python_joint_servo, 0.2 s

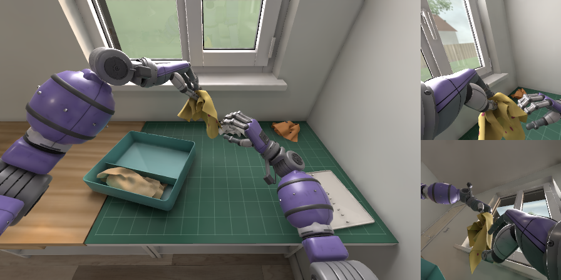R joints 50 9 -9 75 127 -57 -98, 586 -16 191, 44 87 -21, 10 18 98, 41, tips 15 19 124, 21 75 125, 4 74 125, -13 75 122. L joints 82 38 -35 98 71 -57 18, 612 76 302, 17 -54 -82, -82 38 -42, 0, tips 15 -38 126, 22 -52 126, 4 -52 126, -13 -48 122. Torso joints 430. Base. Head 4 42. Camera 170 6 519, 74 5 -67, 7 -100 0
right.servo_j([0.868, 0.154, -0.151, 1.302, 2.214, -1.003, -1.704])
right.gripper.move(0.041)
right.move_thumb(0.015, 0.019, 0.124)
right.move_index(0.021, 0.075, 0.125)
right.move_middle(0.004, 0.074, 0.125)
right.move_ring(-0.013, 0.075, 0.122)
left.servo_j([1.424, 0.659, -0.608, 1.712, 1.246, -0.988, 0.306])
left.gripper.move(0.000)
left.move_thumb(0.015, -0.038, 0.126)
left.move_index(0.022, -0.052, 0.126)
left.move_middle(0.004, -0.052, 0.126)
left.move_ring(-0.013, -0.048, 0.122)
torso.move(0.430)
base.move(0.000, 0.000, 0.000)
head.move(0.071, 0.733)

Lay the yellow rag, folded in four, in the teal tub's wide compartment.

right.servo_j([0.883, 0.143, -0.159, 1.304, 2.202, -0.985, -1.694])
right.move_index(0.021, 0.074, 0.125)
right.move_middle(0.004, 0.075, 0.125)
right.move_ring(-0.013, 0.076, 0.121)
left.move_thumb(0.020, -0.077, 0.106)
left.move_index(0.018, -0.029, 0.115)
left.move_middle(0.005, -0.041, 0.120)
left.move_ring(-0.013, -0.047, 0.122)
